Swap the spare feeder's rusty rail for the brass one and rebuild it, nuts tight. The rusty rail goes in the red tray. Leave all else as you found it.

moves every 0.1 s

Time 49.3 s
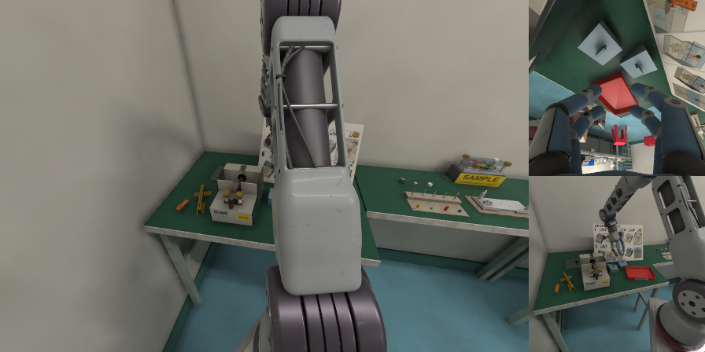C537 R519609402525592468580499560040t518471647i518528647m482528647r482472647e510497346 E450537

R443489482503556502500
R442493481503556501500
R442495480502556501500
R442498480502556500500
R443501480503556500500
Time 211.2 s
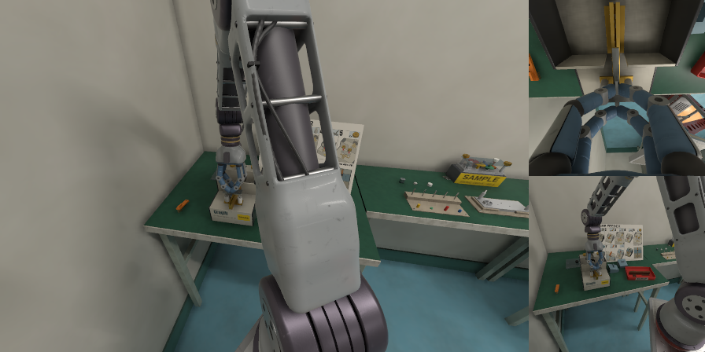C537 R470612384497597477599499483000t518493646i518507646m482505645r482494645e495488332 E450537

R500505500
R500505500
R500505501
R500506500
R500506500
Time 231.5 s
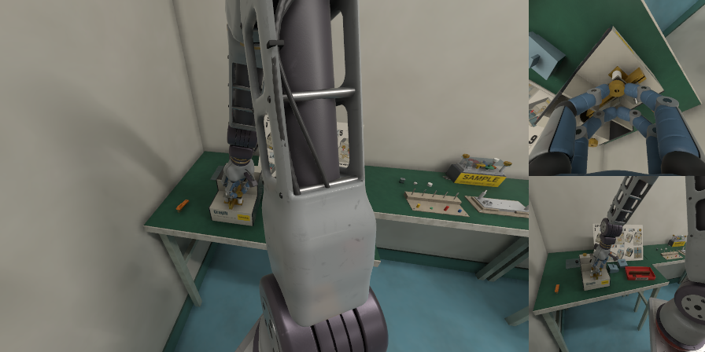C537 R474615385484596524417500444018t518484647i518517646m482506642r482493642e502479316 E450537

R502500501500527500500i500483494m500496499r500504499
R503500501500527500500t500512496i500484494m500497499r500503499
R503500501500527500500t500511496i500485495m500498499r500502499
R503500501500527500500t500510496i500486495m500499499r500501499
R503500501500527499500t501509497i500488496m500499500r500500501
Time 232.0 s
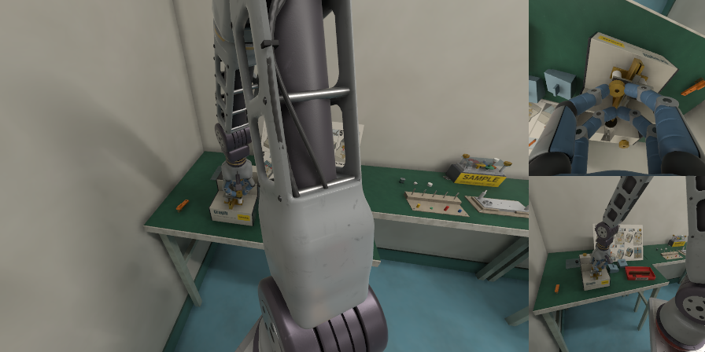C537 R476615386496596529401500488018t518484647i518518647m482507643r482493643e499479315 E450537

R503500500500531499500t501508497m500501500r500499500
R504500500500536500500i500489496
R504500499500540500500m500501500r500499500
R504500498500546500500
R504500497500554500500t500509497i500486496m500498500r500502500
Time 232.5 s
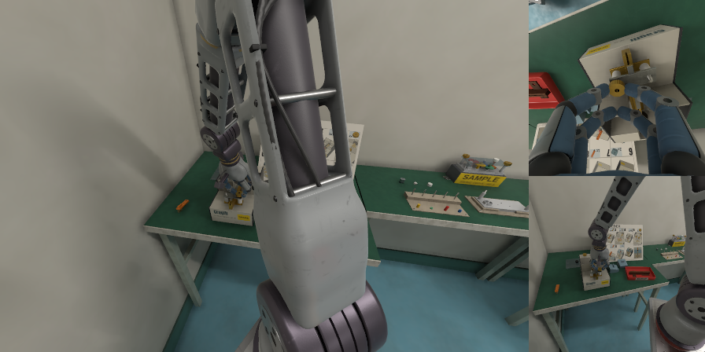C537 R478615385514596525413500550018t519483647i518518647m482508643r482492643e495481317 E450537

R504500496501560500500t500510496i500486495m500497499r500503499
R504500495500562500500
R502500494500563500500t500510497i500487496m500499500r500501500
R501501494500563500500t500509497i500488496m500501500r500500501
R499500494500563500500i500489496r500499500
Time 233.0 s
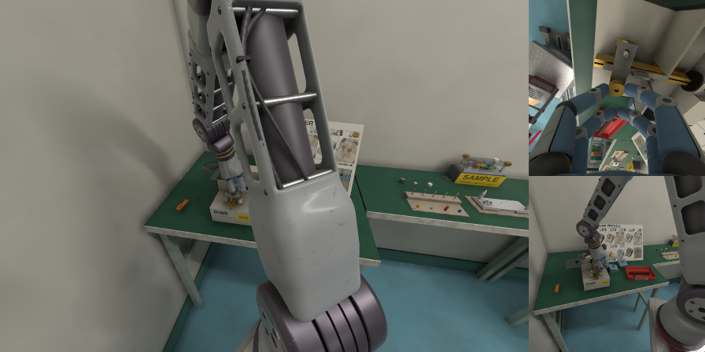C537 R480615382528596499503500600018t519483647i518517647m482507643r482492644e490485325 E450537

R498500495500563500500t500508497i500490496m500502500r500498500
R497501495500563500500t500507498i500492497m500503501r500497501
R496500496500563500500
R495500497500563500500t500509497i500490497m500499500r500501500
R494500498500563500500
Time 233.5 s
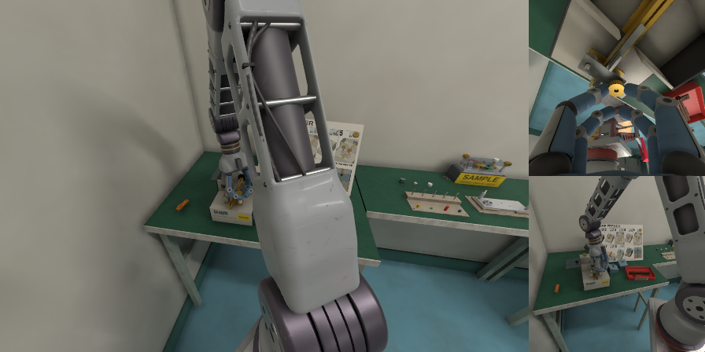C537 R478615379512596474591500542019t519483647i518517647m482510644r482490644e494489332 E450537

R494501499500563500500
R494500501500563501500t500508497i501490497m500501500r500499500
R495500502500563501500t500507497i501491497
R495500503500563500500t500506498i501492498m500503501r500497501
R496500504500562500500m500502501
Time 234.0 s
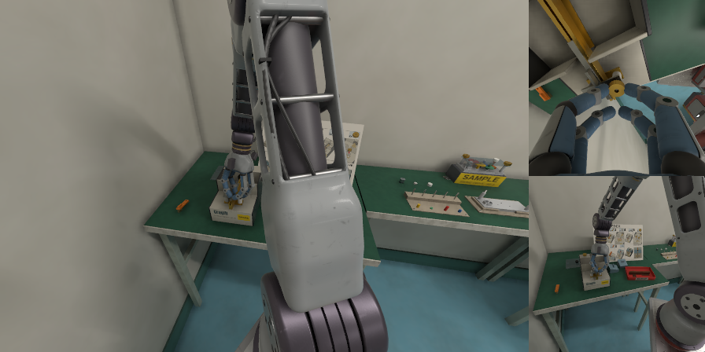C537 R474615379482596478578500437019t518483647i518518647m482510644r482490644e501486330 E450537

R497500505501562500500t500508497i501489496m500498500r500502499
R498501505500557500500t500509497i501488496m500497499
R499500505500548500500
R500500503500533500500t500508497i501489496
R500500501i501490496m500501500r500500501
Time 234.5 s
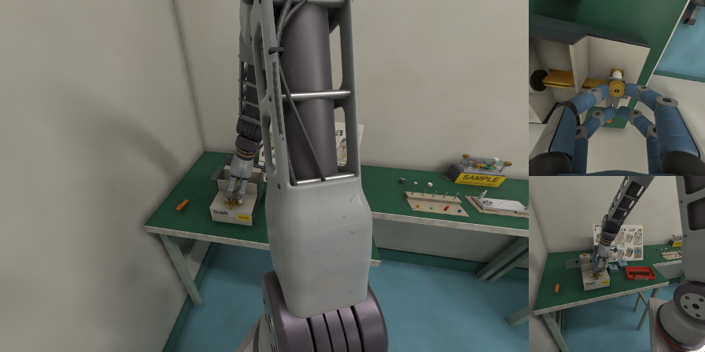C537 R472615382471596501499500400018t518483647i518518647m482508643r482491643e504482323 E450537

R500500500500504500500i501491497r500499501
R500500500t500507497
hold
R500500500500498500500t500504499i500495499
R500499499500494500500t500500501i500499500
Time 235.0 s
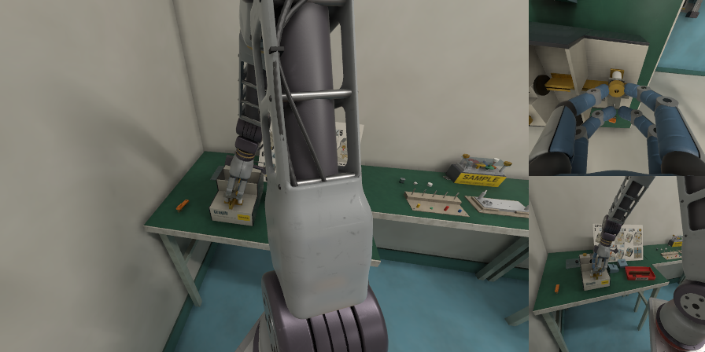C537 R472615382471596502496500400019t518483647i518518647m482509644r482491644e504482323 E450537

R500498499500484500500t500499500i500501500
R500497497500471500500m500501500r500499500
R501497496500458500500t500499499i500501499m500502500r500498500
R502497495500447500500m500502500r500498500
R503499495500441500500t500496500i500504500m500505500r500495500
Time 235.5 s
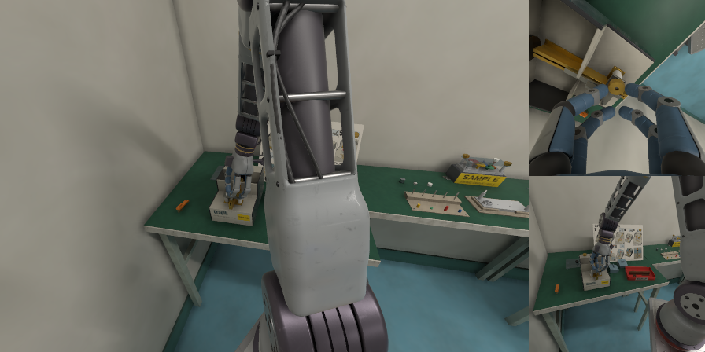C537 R473614380475596486551501414023t518481647i518519646m482510644r482489644e503484327 E450537

R505500496500439500500t500497500i500503500m500507501r500492501
R506500497500438500500i500501500m500508502r500492502
R506500498500438500500m500507502r500494502
R506500500500439499500t500501500m500505502r500496501
R506500501500439499500
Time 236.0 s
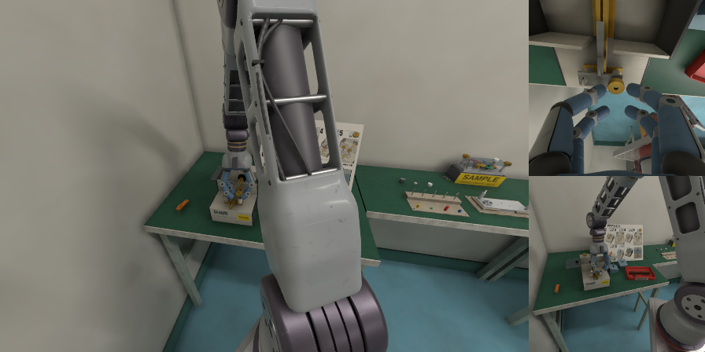C537 R477614378501596472600500506028t518478647i518522646m482520646r482480646e497488331 E450537

R505500502500439500500
R505500503500438500500
R505500504500438500500
R504500505500439500500
R502500506500439500500
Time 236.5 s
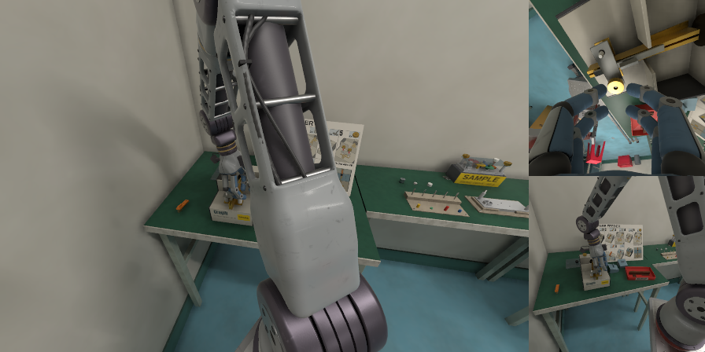C537 R480614380524596486550500587027t518479647i518521646m482521646r482479646e491487327 E450537

R500500506500439499500
R499500506500438499500
R498500506500438500500
R497500505500439501500
R496500504500439500500
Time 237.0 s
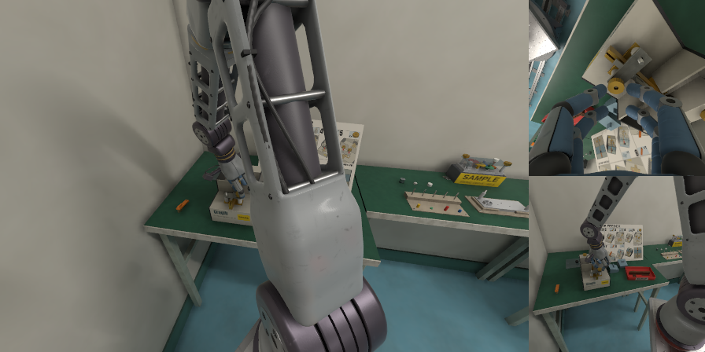C537 R479614385522596518438500578027t518479647i518521646m482521646r482479646e493482319 E450537

R496499503500443500500
R496500502500452500500
R496500502500459500500
R496500501500463500500
R497499500500467500500
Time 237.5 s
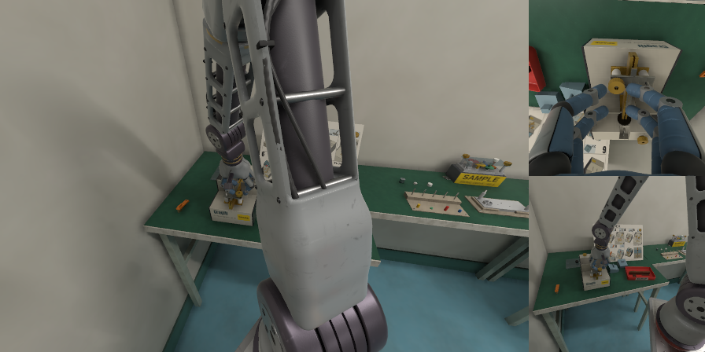C537 R476614386502596529400500506027t518479647i518521646m482521646r482479646e498479315 E450537

R497500499500471500500
R497500500500472500500
R497500500500472500500
R497500499500472501500
R498500498500472500500
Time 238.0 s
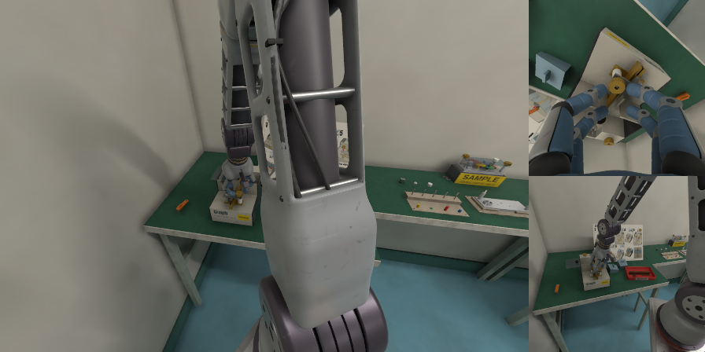C537 R474613386488596526410500457027t518479647i518521646m482521646r482479646e501479315 E450537

R498500498500472500500
R497500498500472500500
R497501498500470500500
R498504498500466500500
R499505498500470500500
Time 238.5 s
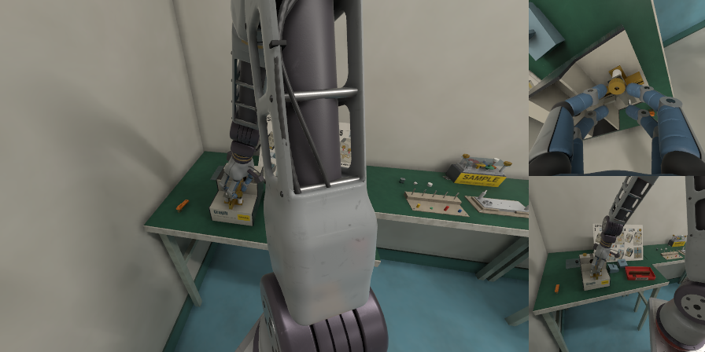C537 R473614384476596517443501418027t518479647i518521646m482521646r482479646e503480318 E450537

R499503498500483500500
hold
hold
hold
R500500500500501500500t500504499i500497500m500497500r500502500
R500500501500502500500t500506499i500495500m500495500r500504500
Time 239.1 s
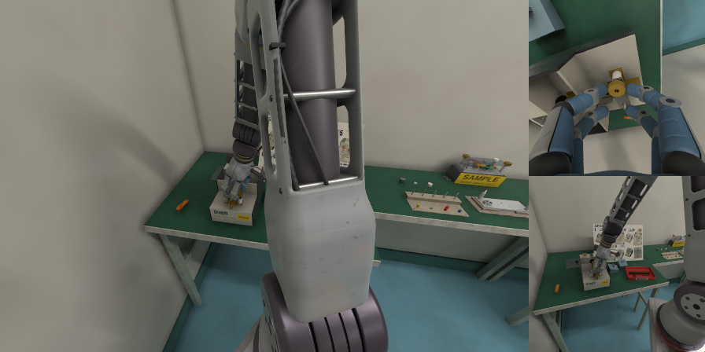C537 R473615384474596514455501410023t518481646i518520646m482520646r482480646e503480319 E450537

R500500501500503500500t500505500
R500500501500506500500t500499500i500500501m500496500r500504500
R501500501500517500500t500502499i500495498m500497499r500503499
R502501502500527500500t501507497i500489496m500492497r500508497
R502501502500530500500t500511496i500483493m500486494r500513495
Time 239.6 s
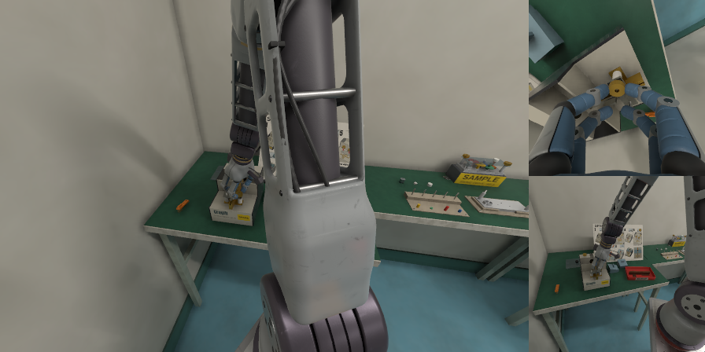C537 R473615385479596520432500426019t518483646i518518646m482511645r482488644e503480318 E450537

R502500502500528500500t500511496i500483494r500512495
R502500501500527500500t500512496i500483494m500492497r500508497
R503500502500527500500
R503500501500527500500
R503500501500527500500
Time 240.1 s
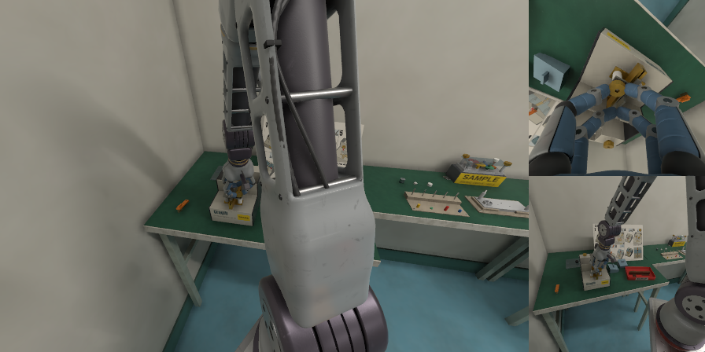C537 R475615386490596527406500465018t518484646i518518646m482506642r482493643e500479316 E450537

R502500501500526500500
R503500501500526500500
R503500500500527500500
R503500500500530500500t500510496i500484494m500496498r500504498
R503500500500535500500m500497499r500503499
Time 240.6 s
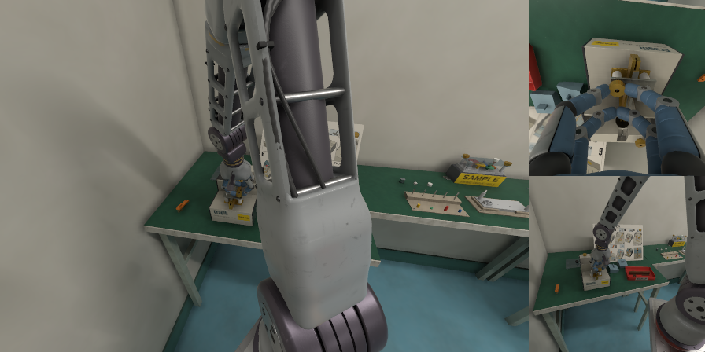C537 R477615386504596529401500513018t518484646i518518646m482506642r482493643e498480316 E450537

R504500499500539500500
R504500499500545500500
R505500498500553500500
R505500496500560500500
R504500495500563500500
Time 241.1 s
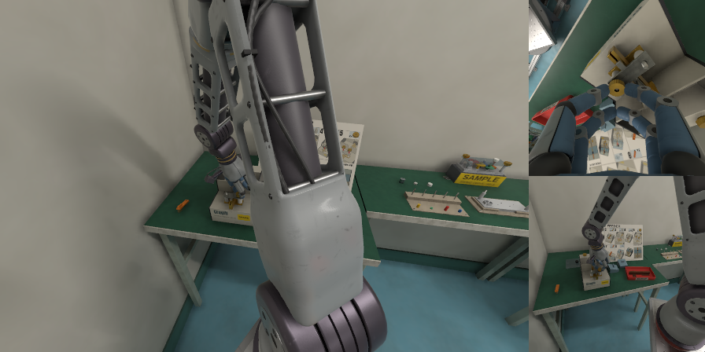C537 R480615384524596515448500586018t518484646i518518646m482506643r482493643e493482320 E450537

R502500494500563500500
R501500494500563500500
R500500494500563500500
R498500495500563500500
R497501495500563500500
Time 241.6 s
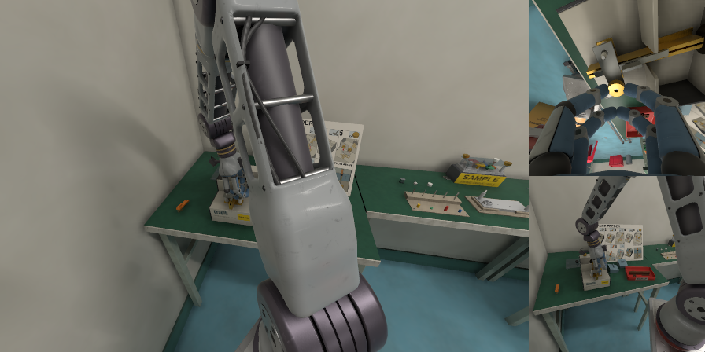C537 R479615380524596485553500585018t518483647i518517646m482506643r482493643e491487328 E450537

R496500495500563500500
R495500496500564500500t500512495m500496498r500505498
R494500498500564501500
R494500499500563501500
R494500501500563501500
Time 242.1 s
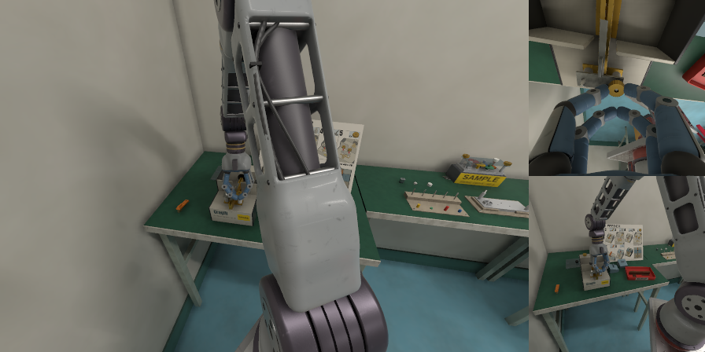C537 R476615378498596472600500491018t518483646i518517646m482506643r482493643e496488332 E450537

R494500502500564500500t501513495m500495498
R495500503500564500500
R496500504500563500500
R497500506501563501500i500484494
R498500506501559500500
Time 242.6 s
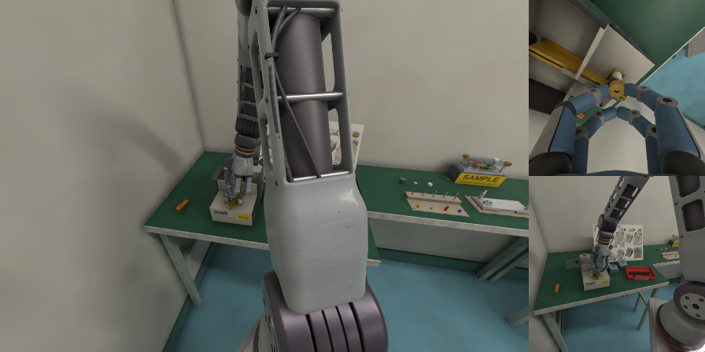C537 R472615381473596490536500407018t518483646i518517646m482506643r482493643e503485328 E450537

R499500505500549500500
R500500503500534500500
R500500502500518500500
hold
Rt500512495i501485494m500496498r500504498
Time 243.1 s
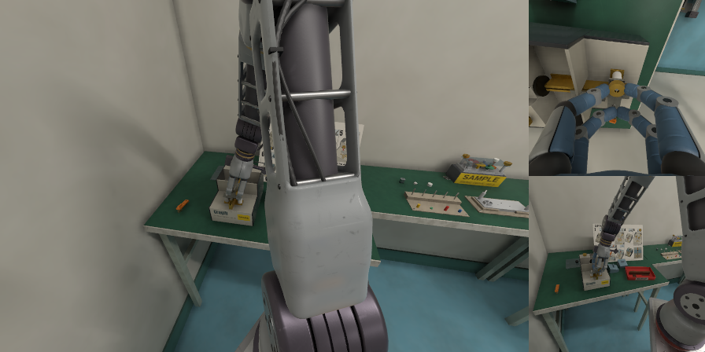C537 R472615382471596501495500400018t519484646i518517646m482506643r482493643e504482323 E450537

hold
R501500500500498500500t500506498i500491497m500498499r500502499
R501499499500494500500t500501500i500499500m500499500r500501500
R500498498500486500500t500499500i500501500m500501500r500499500
R500496497500473500500
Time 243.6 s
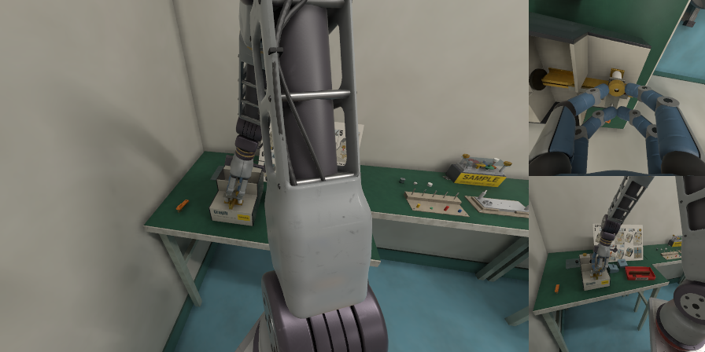C537 R472615382471596498509500400021t519482647i518519647m482507643r482492643e504482324 E450537

R501496496500459500500t500499500m500501500r500499500
R502497495500447500500i500501500m500501500r500499500
R503499495500441500500t500497500i500503500m500504500r500497500
R505499496500439500500i500502500m500508501r500493501
R506500497500439500500m500510503r500491503
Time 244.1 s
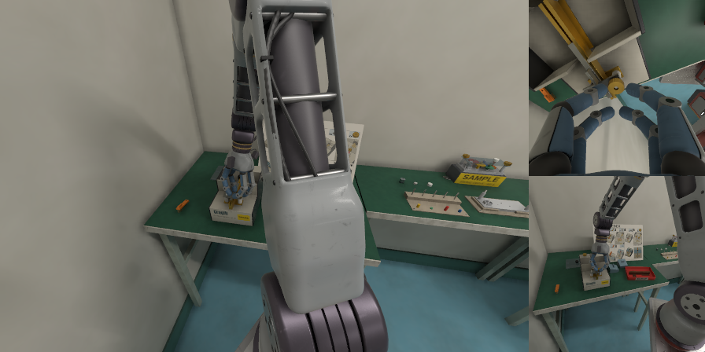C537 R474613379486596476587501451026t519479647i518521647m482512644r482487644e501486329 E450537

R506500498499438500500m500509503r500491503
R506500499499438500500m500507502
R506500501500439500500r500496501
R506500502500439500500
R505500503500439500500
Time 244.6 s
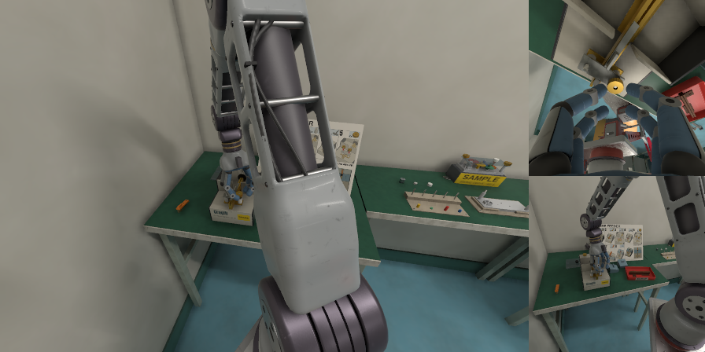C537 R478614379515596476583500555026t519479647i518521647m482520646r482479646e494488331 E450537

R504500504500438500500m500501501
R503500505500438500500
R502500506500439500500
R501500506500439500500
R500500506500439500500
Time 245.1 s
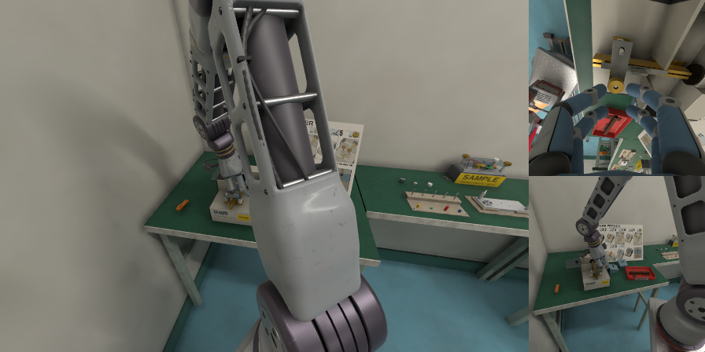C537 R480614383528596503489500599026t519479647i518521647m482521647r482479646e491485324 E450537

R498500506500438500500
R497500505500438500500
R496500504500439500500
R496500503500443500500
R495500502500452501500
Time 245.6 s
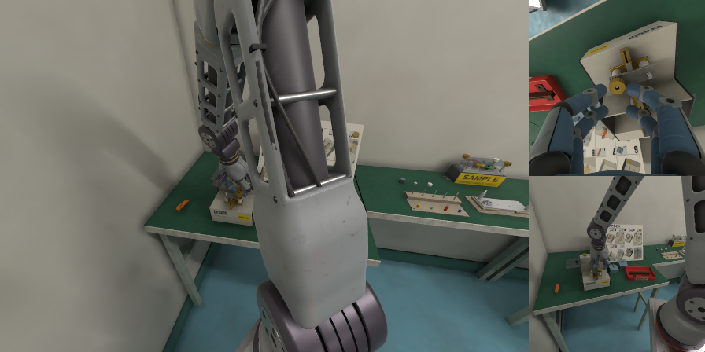C537 R478614386512596526408500540026t519479647i518521647m482521647r482479646e495480316 E450537

R496500502500459501500
R497500501500463500500
R497500500500467500500
R497499499500471500500
R497499500500472500500
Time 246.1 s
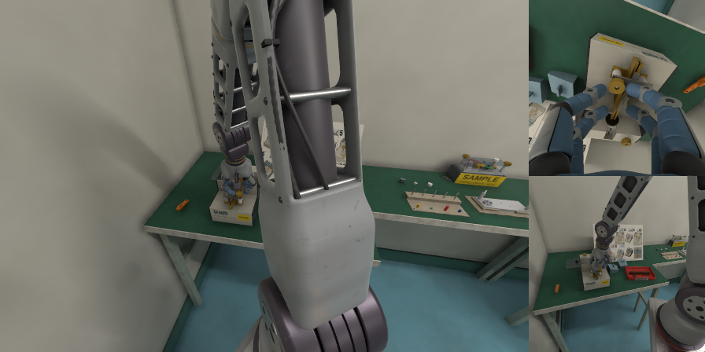C537 R476614386496596529401500487026t519479647i518521647m482521647r482479646e499479314 E450537

R497500500500472500500
R497501499500472500500
R498500498500472500500
R498500498500472500500
R498500499500472501500
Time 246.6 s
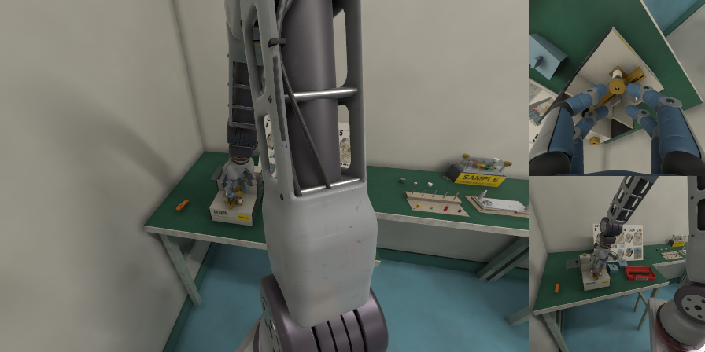C537 R474614385482596523421500438026t519479647i518521647m482521647r482479646e502479315 E450537

R497501498500470501500
R497503498500467500500
R498505497500469500500
R499505498500480500500
hold
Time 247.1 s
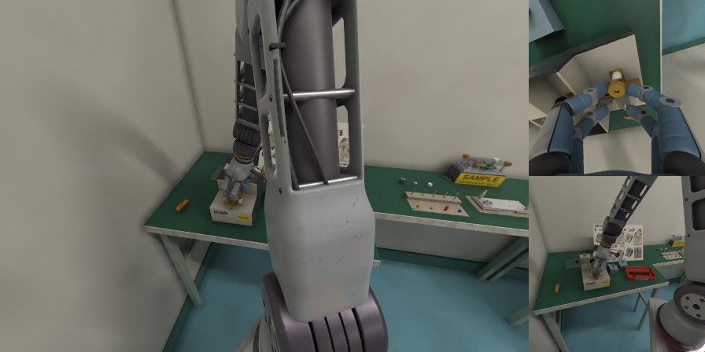C537 R473615384474596513456500410026t519479647i518521647m482521647r482479646e503480320 E450537

hold
hold
R500499500500501500500t500502500i500497500m500497500r500502500
R500499500500503500500t500505500i500495500m500494500r500505500
R500500500500504500500t500505500i500495500
R500500501500506500500t500501500i500498500m500498500r500501500
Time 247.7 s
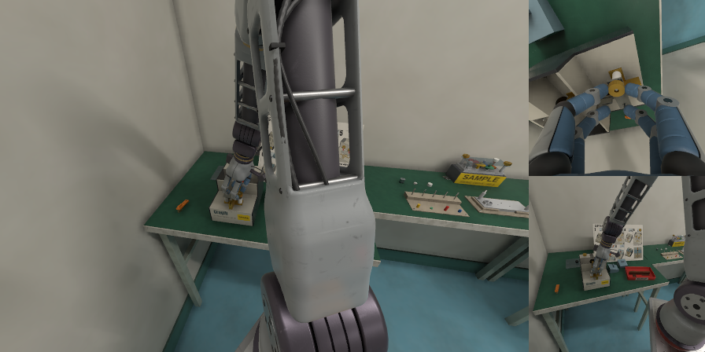C537 R473615384474596514453500412021t519482647i518519647m482517647r482483647e503480319 E450537

R501500502500516500500t500504498i500493497m500494497r500505498
R502500502500527500500t500508496i500486494m500488494r500511495
R502500502501530500500t500511496i500483493m500485494r500514494
R502500502501528500500m500490496
R502500502500526500500t500511496i500483494m500494498r500506498
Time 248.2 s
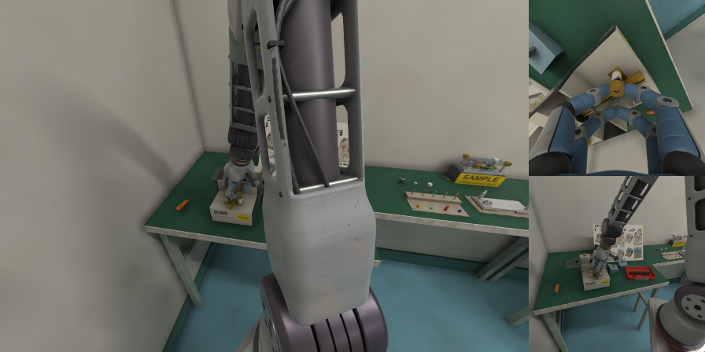C537 R474615385482595523422500437018t518483646i518517646m482505642r482493642e502479317 E450537

R502500502500526500500
R502500502500526500500
R503500501500526500500
R503500501500526500500
R503500501500526500500
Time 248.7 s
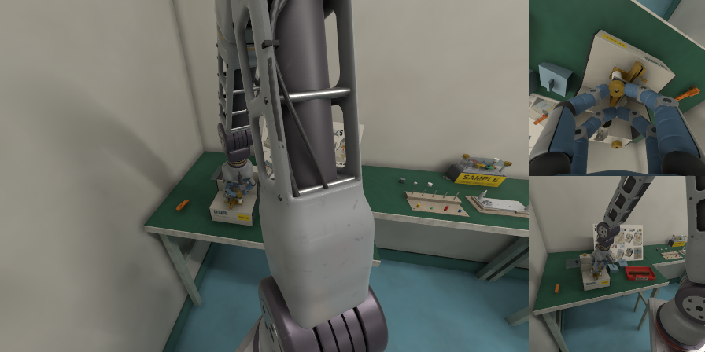C537 R475615386493596529403500477018t518483646i518517646m482505642r482493643e499479316 E450537

R503500501500526500500
R503500500500529500500
R504500500500534500500
R504500500500538500500
R504500499500543500500
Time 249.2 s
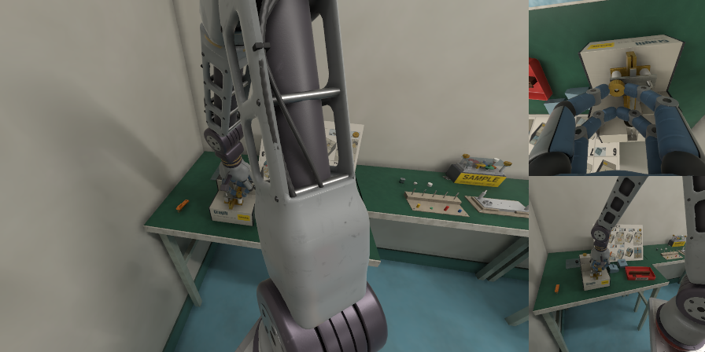C537 R477615386509596528405500531018t518483646i518517646m482505642r482493643e496480316 E450537

R505500498500551500500
R505500497500559500500
R504500495500563500500
R503500494500563500500
R501500494500563500500
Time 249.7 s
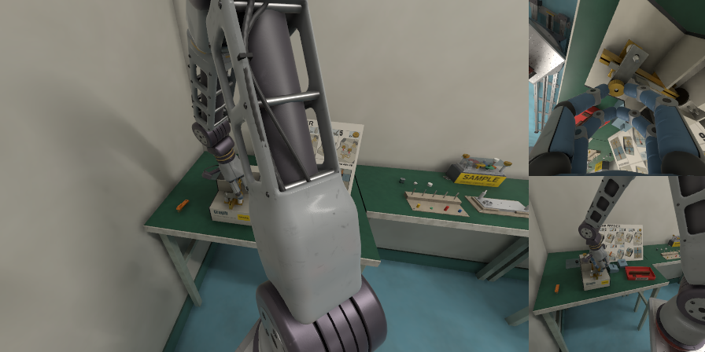C537 R480615383528596508475499597018t519483646i518517646m482505642r482493643e491484323 E450537

R500500494499563500500
R499500494499563500500
R498500494500563500500
R496500495500564500500
R495500496500564500500
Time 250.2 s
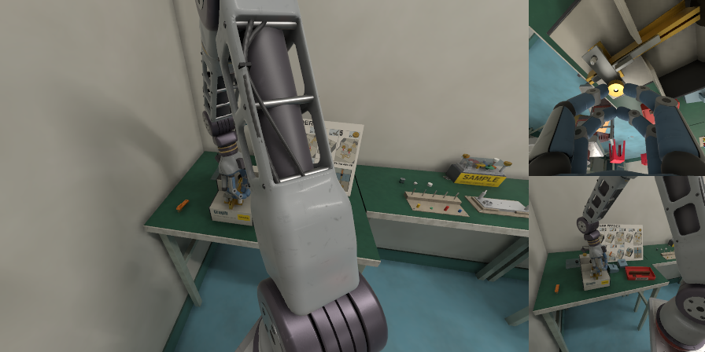C537 R479615379519596479575499566018t518482646i518516646m482505642r482493643e492489331 E450537

R494500497500563501500
R494500498500563501500
R494500500500564501500
R494500502500563500500
R494500503500563500500
